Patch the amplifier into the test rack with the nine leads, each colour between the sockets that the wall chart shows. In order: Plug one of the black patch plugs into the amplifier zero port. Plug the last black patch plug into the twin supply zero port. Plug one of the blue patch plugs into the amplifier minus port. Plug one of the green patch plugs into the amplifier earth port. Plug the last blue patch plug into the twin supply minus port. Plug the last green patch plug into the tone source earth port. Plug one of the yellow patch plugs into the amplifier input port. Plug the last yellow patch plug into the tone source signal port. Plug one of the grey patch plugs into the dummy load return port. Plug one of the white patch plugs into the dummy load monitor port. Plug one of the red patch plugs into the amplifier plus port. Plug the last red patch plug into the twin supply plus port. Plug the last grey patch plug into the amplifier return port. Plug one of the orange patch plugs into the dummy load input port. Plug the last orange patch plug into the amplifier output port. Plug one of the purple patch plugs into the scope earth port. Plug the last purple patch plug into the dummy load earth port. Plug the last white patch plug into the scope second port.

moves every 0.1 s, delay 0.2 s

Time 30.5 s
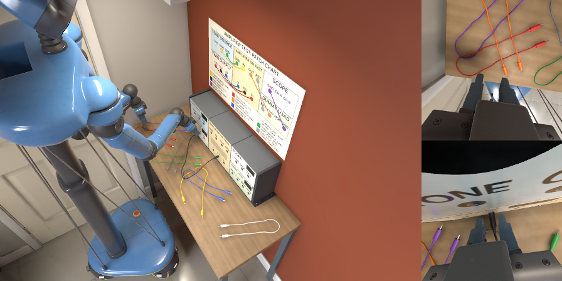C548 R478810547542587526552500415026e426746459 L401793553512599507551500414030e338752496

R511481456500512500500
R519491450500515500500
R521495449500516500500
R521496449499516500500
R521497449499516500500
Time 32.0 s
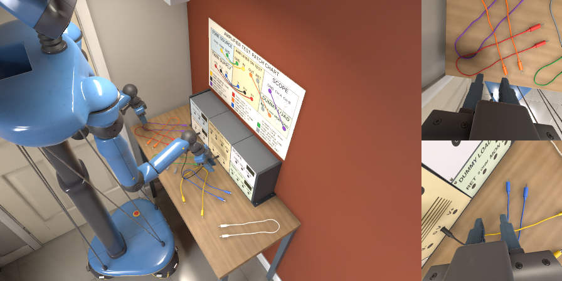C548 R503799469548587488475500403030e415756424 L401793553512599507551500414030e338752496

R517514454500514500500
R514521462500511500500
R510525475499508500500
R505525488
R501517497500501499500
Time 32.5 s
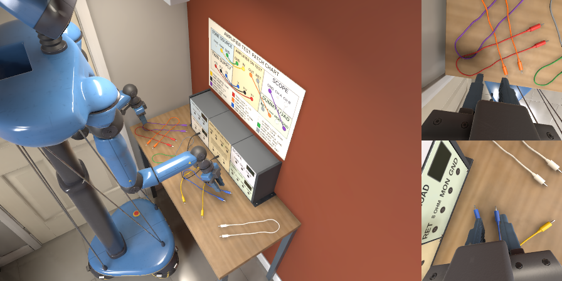C548 R511807445543587476451500413030e415756422 L401793553512599507551500414030e338752496

hold
hold
R500500500
hold
R500505500
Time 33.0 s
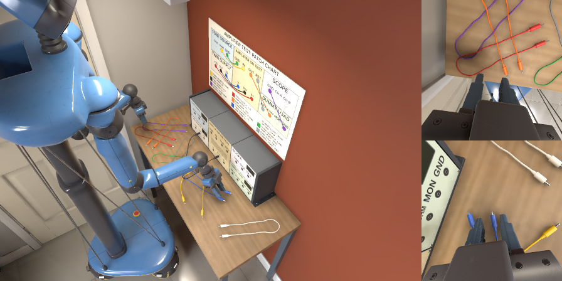C548 R512813443544586475449500414030e415756422 L401793553512599507551500414030e337752496

R501512500
R500519500500501501500
R500522500
R500521500
R500516500
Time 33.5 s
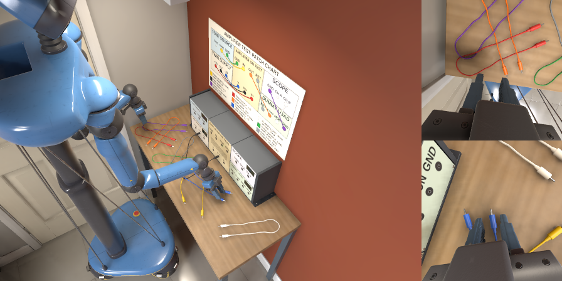C548 R512820443543587474449500414030e416756423 L401793553512599507551500414030e337752496

R500510500
hold
hold
R499500500500500500470
hold
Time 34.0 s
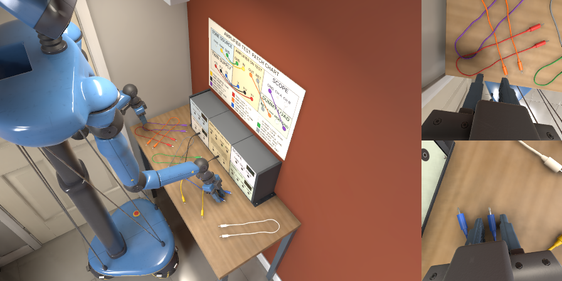C548 R512826443543587474449500414030e418756424 L401793553512599507551500414030e337752496

hold
hold
hold
hold
R491496505
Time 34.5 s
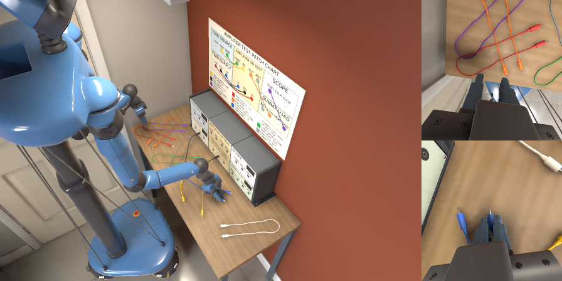C548 R512826443543587474449500414011e418756424 L401793553512599507551500414030e337752496

R483489510
R486472509500499500500
R492455505500498500500
R495446503500497500500
R497444502500495500500
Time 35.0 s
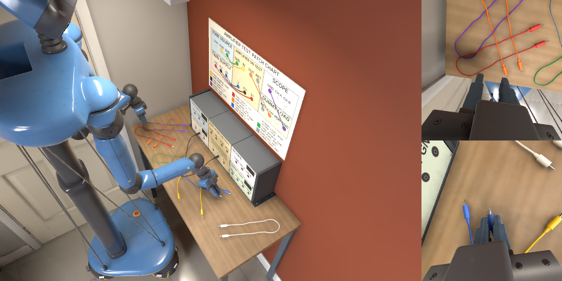C548 R507817446543587475449500414011e414756422 L401793553512599507551500414030e338752496

R498443502499494500500
R498443503499494500500
R496444509500492500500
R494447515500489501500
R491454523500486500500
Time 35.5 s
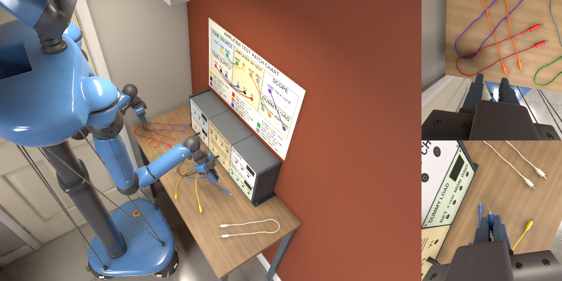C548 R505786448546587479459500409011e411756420 L401793553512599507551500414030e338752496

R489462530500484500500
R487471537499481500500
R485481542500480500500
R484494544500479500500
R484506543500479501500
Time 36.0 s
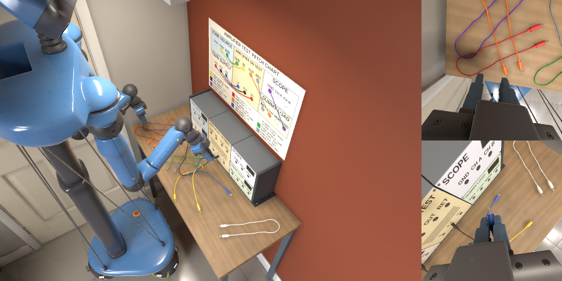C548 R500766462549587492484500401011e416756424 L401793553512599507551500414030e338752496

R485520540501481501500
R486531536501483500500
R488540532500484500500
R489544530500485500500
R489546528501486500500
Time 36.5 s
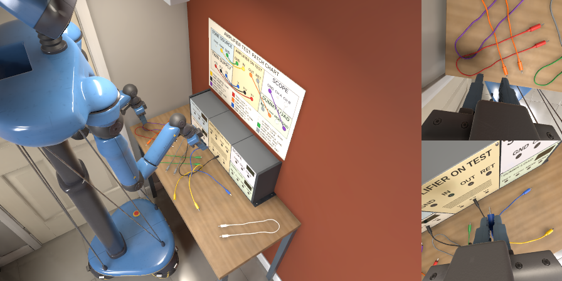C548 R491774486549587511523499403011e415756424 L401793553512599507551500414030e337752496

R488546528501487500500
R490546527501487500500
R493546526500488501500
R501544521500492501500
R510540515501496500500
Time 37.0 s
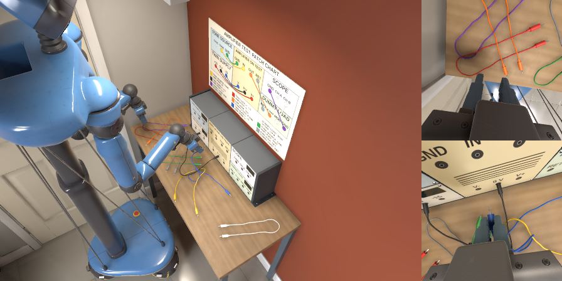C548 R485799502544587523547499412011e413756423 L401793553512599507551500414030e337752496

R515529511
R516517509
R510507505
hold
R500500499
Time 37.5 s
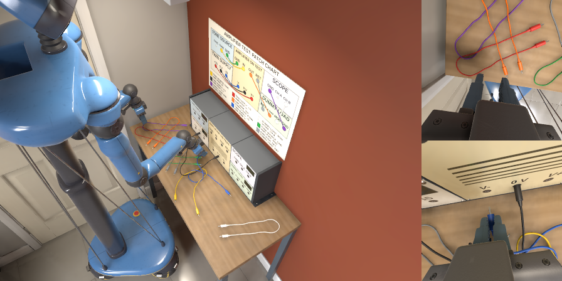C548 R491815509542587526552500415011e419755430 L401793553512599507551500414030e337752496

hold
R501500500
R507500504
R513500508501501499500
R513500508
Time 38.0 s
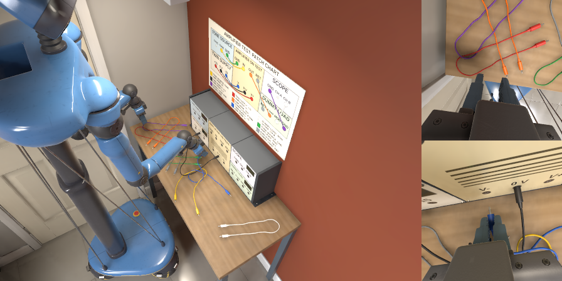C548 R491815510543587526552500415011e419755430 L401793553512599507551500414030e337752496

R510499507
R508499506
R509499506
R511500506
R514499508
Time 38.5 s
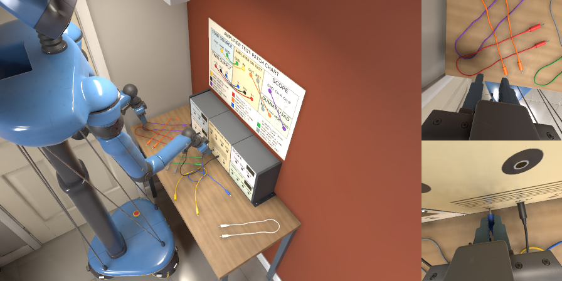C548 R497815514543586526552500414011e423754435 L401793553512599507551500414030e337752496

R516499509
R520499512501500498500
R520499512
R514499508
R507498503
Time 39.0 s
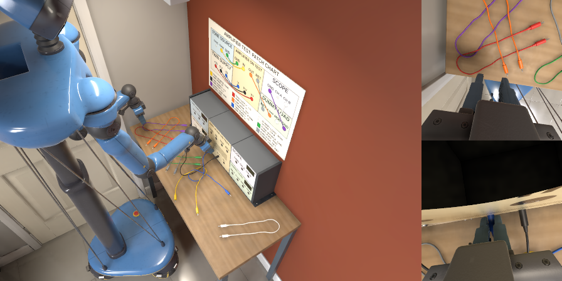C548 R500815515541588525552500415012e427753439 L400792552512599507551500414030e337752495

R500498499
R499498499
R499498499
hold
hold
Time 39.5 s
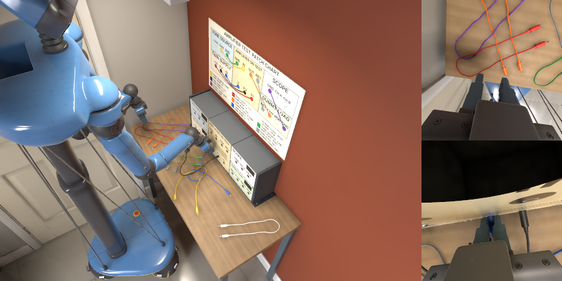C548 R500815515543587526552500414011e425753438 L402793553512599507551500414030e338752496

R499499500500500500500 B500500500
hold
hold
hold
R499499499500500500512
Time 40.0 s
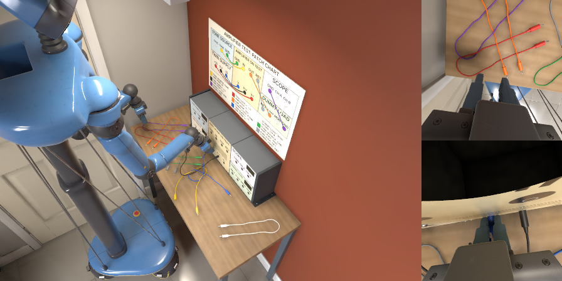C548 R500815515543586526552500414011e426753438 L402793553512599507551500414030e338752496

hold
hold
hold
R500500500500500500503
hold
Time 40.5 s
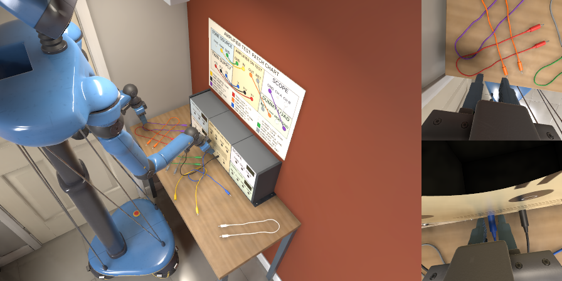C548 R500815515543586526552500414023e426753438 L401793553512599507551500414030e338752496

R500499500
R497491497500500499500
R492480494
R485473492500505501500
R480471492499510502504
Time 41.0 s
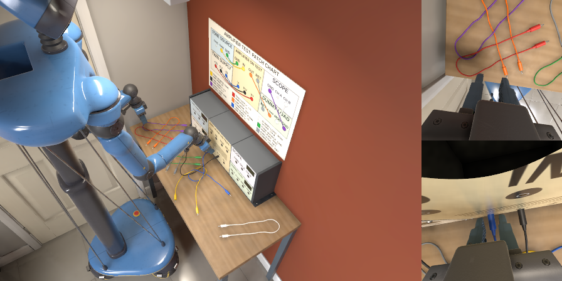C548 R499812514544586526552500414026e425754437 L402793553512599507551500414030e338752496

R477488494498518504500
R478509497498525505500
R479519500498527505500
R481520501499526506500
R484516500499521505500
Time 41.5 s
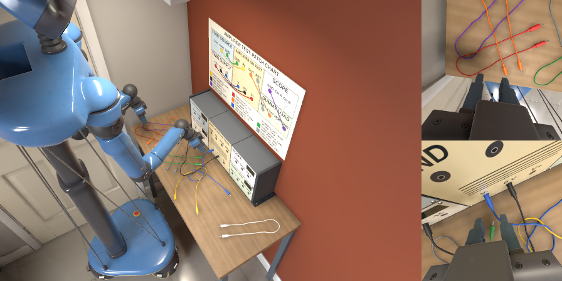C548 R488807511544589511523500403030e421754436 L401793553512599507551500414030e338752496

R488511499500514503500
R493506499500508502500
hold
hold
hold
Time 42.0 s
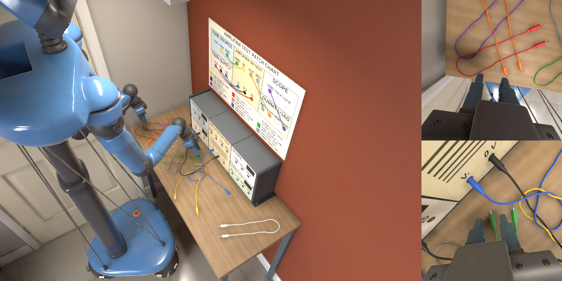C548 R481814511539592497494500400030e423753441 L401793553512599507551500414030e338752496

R499508501501499500500
R498517501501498500500
R498522500500498500500
R499521501500498500500
R499518501
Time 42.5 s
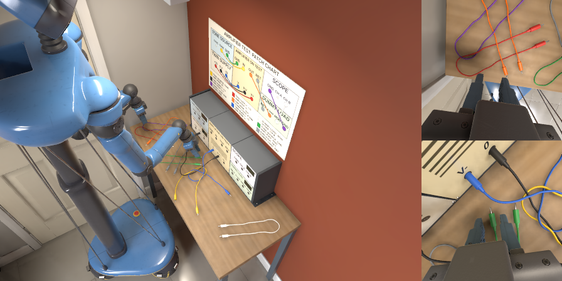C548 R481819512539592499496500400030e423753441 L402793553512599507551500414030e338752496

R499514500
R500507500
R500502500
hold
R500500499500500500470
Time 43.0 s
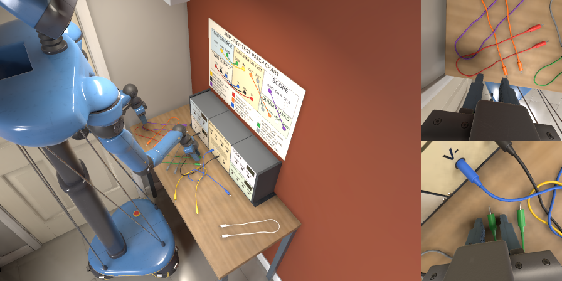C548 R481826512539592499497500400030e423752443 L402793553512599507551500414030e338752496

R500499500
hold
hold
hold
hold
hold
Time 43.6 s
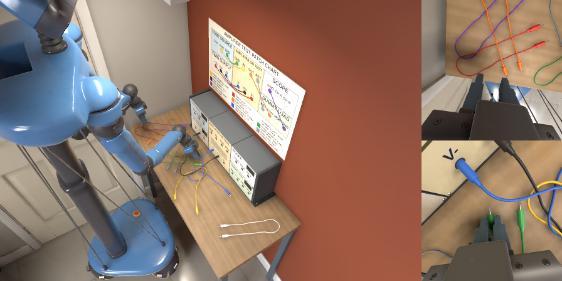C548 R481826512539592499497500400011e423752443 L402793553512599507551500414030e338752496

hold
R500488500
R498475500500499500500
R493463500500495500500
R490456500500491500500
R495452500500486500500
R501451498499483500500
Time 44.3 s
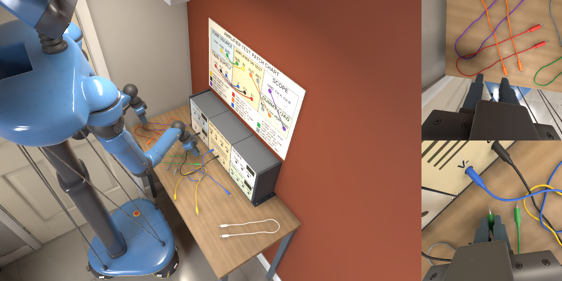C548 R479816512539592501501501400011e422753440 L402793553512599507551500414030e338752496

R505451498499482500500
R507452498500481500500
R507452498500481500500
R508457499500482500500
R512482503499486500500
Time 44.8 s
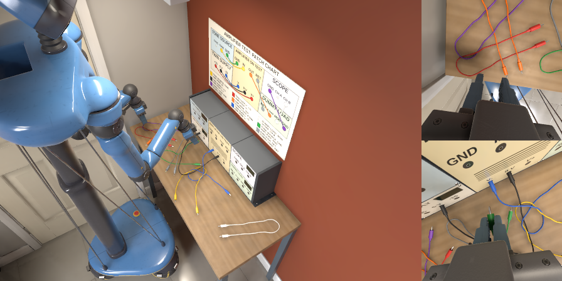C548 R479789511537592513532501405011e420754436 L402793553512599507551500414030e338752496

R517507508499491500500
R518516511500496500500
R516514510
R510507506
hold
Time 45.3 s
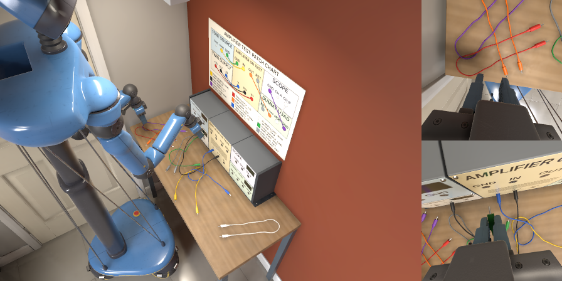C548 R486782513533592520552500415011e425753439 L401793553512599507551500414030e338752496

hold
hold
hold
hold
hold
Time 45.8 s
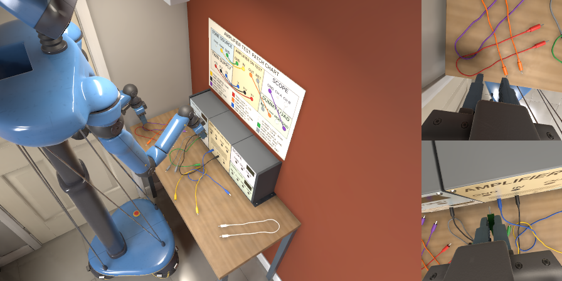C548 R489784515533592521552500415011e426753440 L401793553512599507551500414030e338752496

hold
hold
hold
hold
hold
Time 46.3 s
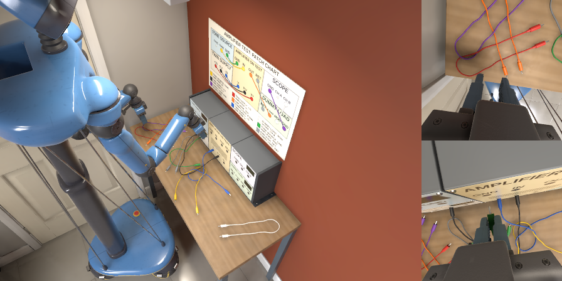C548 R489784515533592520552500415011e426753440 L402793553512599507551500414030e338752496

R500500500
hold
R503500502501500499500
R507500505501500498500
R509500505
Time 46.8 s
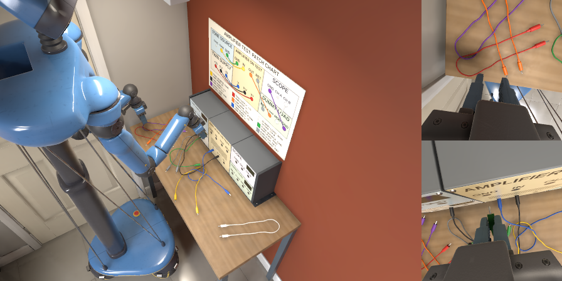C548 R489784515533592520552500415011e426753440 L402793553512599507551500414030e338752496

R509500506
R509500506
R509499506
R511499506
R513499507
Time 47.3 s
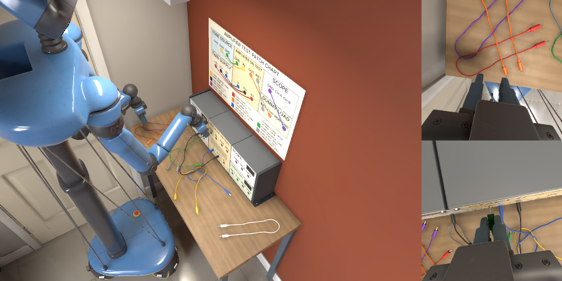C548 R493785518535591521552500415011e428752443 L402793553512599507551500414030e338752496

R515499509
R517500510
R516500509
hold
R508500504
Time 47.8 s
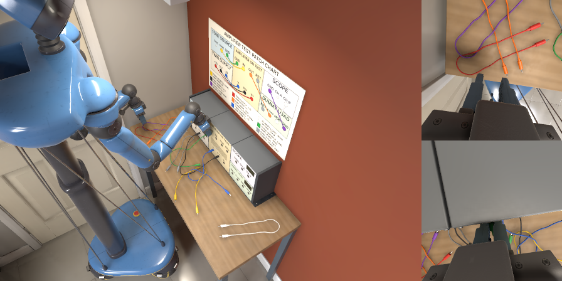C548 R497785520532593520552500415011e432750447 L400792552512599507551500414030e338752496

R500500500
R499500499
R499500499
hold
hold
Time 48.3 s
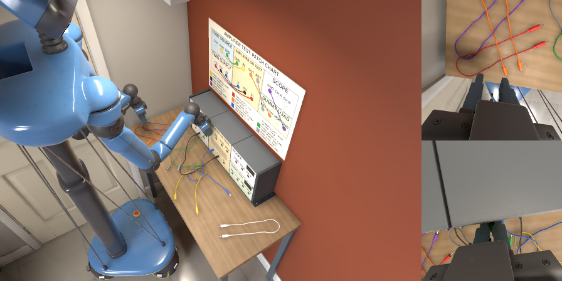C548 R497785520534592521552500415011e431751445 L402793553512599507551500414030e338752496

hold
hold
R499499499500500500512
hold
hold
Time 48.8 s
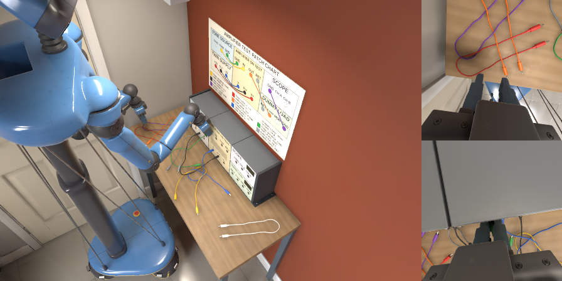C548 R497785520535591521552500415011e430751445 L402793553512599507551500414030e338752496

hold
hold
hold
R501500500500500500503
hold
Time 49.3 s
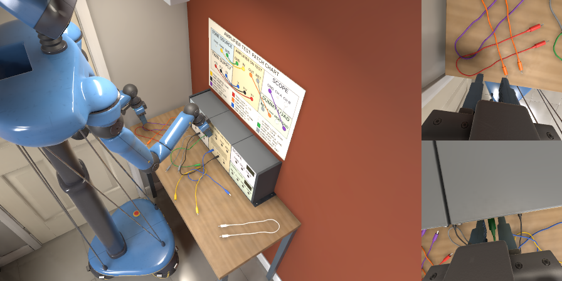C548 R496784520535591521552500415023e430751445 L401793553512599507551500414030e338752496

R499496499
R495487497
R491477492500501500500
R490471483500505500500
R492476473500511499504
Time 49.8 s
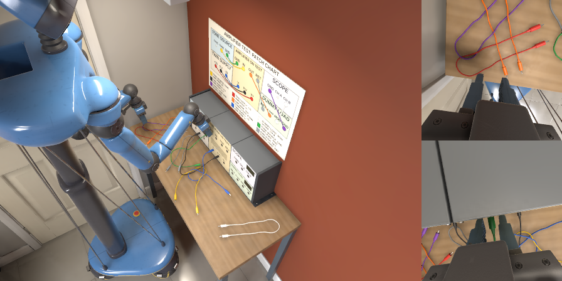C548 R496782519535591521552500415026e430751445 L402793553512599507551500414030e338752496

R499494465500517499500
R506511461501521499500
R509518459501523498500
R509518460500523498500
R510518461500522498500
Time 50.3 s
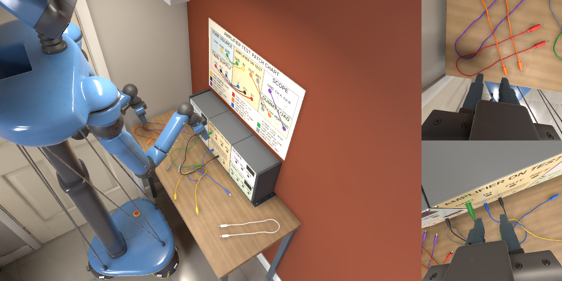C548 R494776504540591513530501405030e425753438 L401793553512599507551500414030e338752496

R512519462499522498500
R514519462499523498500
R517518465500523498500
R519519466500523498500
R521519467499523498500
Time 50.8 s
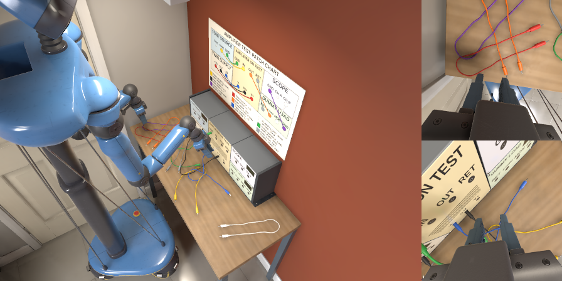C548 R500786482545589494487500401030e421755430 L401793553512599507551500414030e338752496

R523519469499523499500
R524518470499523499500
R524517471499522498500
R522521473499520498500
R519527478499517499500
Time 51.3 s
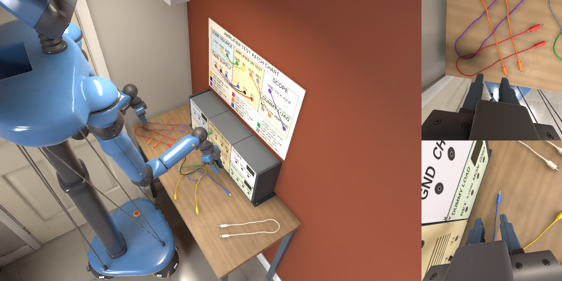C548 R512797464540588474446500416030e425754431 L401793553512599507551500414030e338752496

R513530485499513499500
R507527492
R502519497500501500500
R500508500500500500500
hold
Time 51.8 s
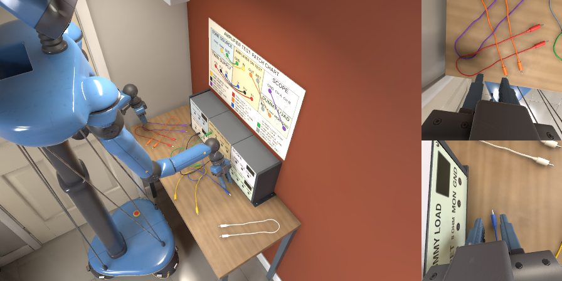C548 R520811454533586462425500434030e433752434 L402793553512599507551500414030e338752496

hold
hold
R500508500
R500517500500501500500
R500521500
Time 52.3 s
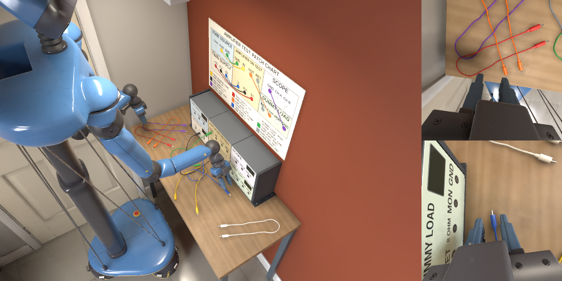C548 R520813454533586462425500434030e433752434 L401793553512599507551500414030e338752496

R500522500501501500500
R499519500
R499514500
R500507500
hold
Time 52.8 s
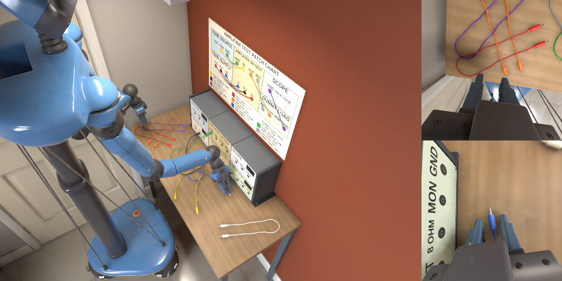C548 R520824453532587462424500435030e436752435 L402793553512599507551500414030e338752496

hold
R499500500500500500470
hold
hold
hold
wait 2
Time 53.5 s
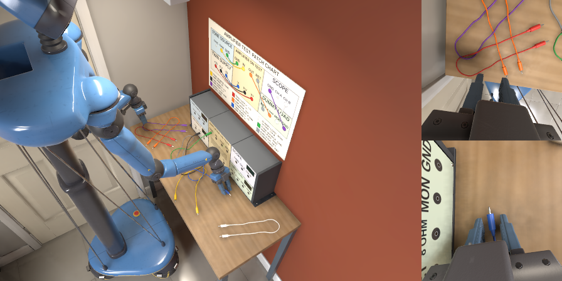C548 R520826454533587462424500435029e436751436 L402793553512599507551500414030e338752496

hold
hold
R501487500
R500473500500499500500
R498461502500495500500
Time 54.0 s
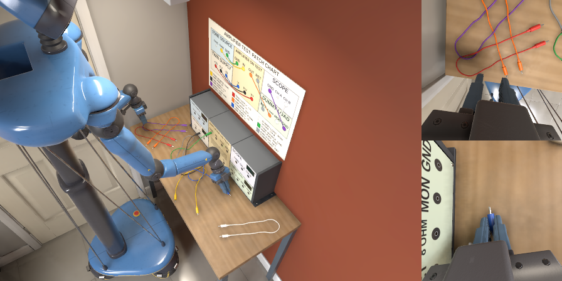C548 R520825453532587462424500435011e436751436 L402793553512599507551500414030e338752496

R496452504499492500500
R494447507499489500500
R489448509500487500500
R480454513500485500500
R471463517499483501500
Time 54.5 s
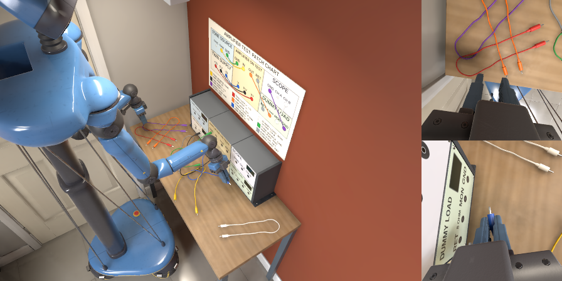C548 R518801456538587467434501425011e430753432 L401793553512599507551500414030e338752496

R463472519499483500500
R457479520500483500500
R455483521500482500500
R455484523500482501500
R456488526500482501500
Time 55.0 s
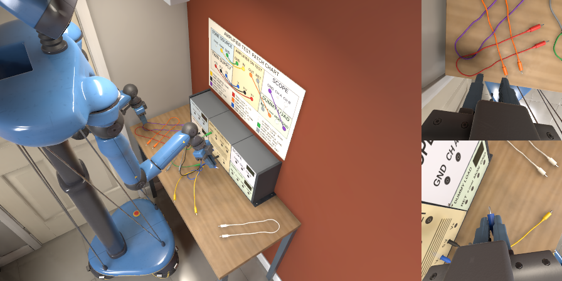C548 R500784466546587481460501408011e418755426 L402793553512599507551500414030e338752496

R458493529500481501500
R461500533500480500500
R465506537500480500500
R469512540500480501500
R474518542500480501500
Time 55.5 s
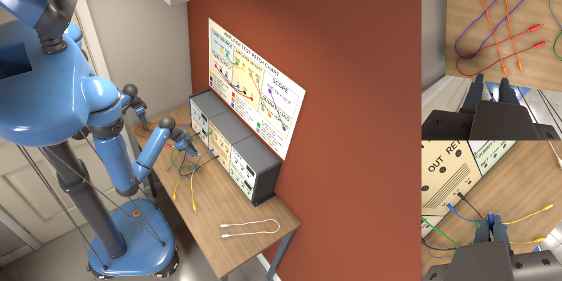C548 R477780482550586497495500400011e411756418 L402793553512599507551500414030e338752496

R479523544501480500500
R483527545501481500500
R485530545500482501500
R486530545500482501500
R490532542501483500500
